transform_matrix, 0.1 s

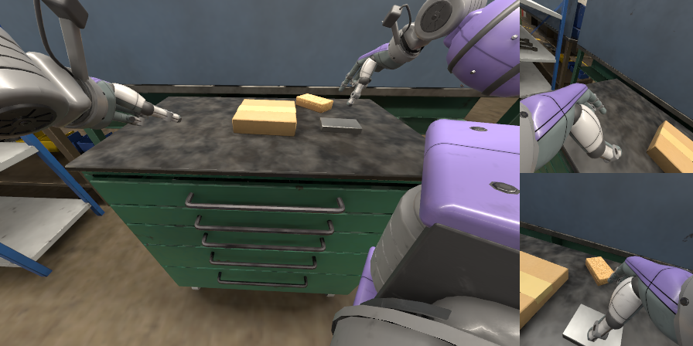R 292 -642 1079, 35 12 -93, 53 -85 9, 61, tips 15 -5 124, 15 99 126, 6 44 74, -10 40 66. L 530 -218 1093, 3 -82 -57, -100 -5 2, 44, tips 15 -6 124, 15 -87 125, 6 -44 74, -10 -40 66. Camera 164 -67 1223, 47 -61 -64, -79 -61 0
right matrix: 0.774 0.525 0.355 0.292 0.518 -0.846 0.122 -0.642 0.364 0.089 -0.927 1.079; gripper: 0.061; thumb: 0.015 -0.005 0.124; index: 0.015 0.099 0.126; middle: 0.006 0.044 0.074; ring: -0.010 0.040 0.066
left matrix: 0.042 -0.999 0.026 0.530 -0.566 -0.045 -0.823 -0.218 0.824 0.020 -0.567 1.093; gripper: 0.044; thumb: 0.015 -0.006 0.124; index: 0.015 -0.087 0.125; middle: 0.006 -0.044 0.074; ring: -0.010 -0.040 0.066

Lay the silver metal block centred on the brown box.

right matrix: 0.778 0.497 0.384 0.282 0.466 -0.867 0.178 -0.637 0.421 0.041 -0.906 1.050; middle: 0.006 0.044 0.075
left matrix: 0.041 -0.999 0.027 0.530 -0.566 -0.045 -0.823 -0.218 0.824 0.019 -0.567 1.094; thumb: 0.015 -0.007 0.124; ring: -0.010 -0.040 0.065
